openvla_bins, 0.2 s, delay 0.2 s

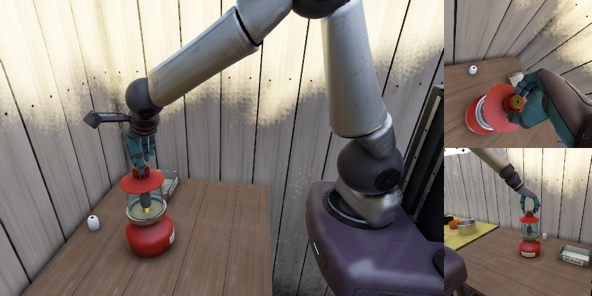R -217 44 703, -1 89 45, -47 -40 79, 38, tips 15 20 124, 21 74 125, 4 74 125, -12 74 122, -28 76 110. Base. Camera 1457, 1 -89 -46

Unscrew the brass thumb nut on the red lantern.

128 128 129 129 199 165 102 128 128 128 128 128 128 128 128 128 128 128 128 128 128 128 128 128 128
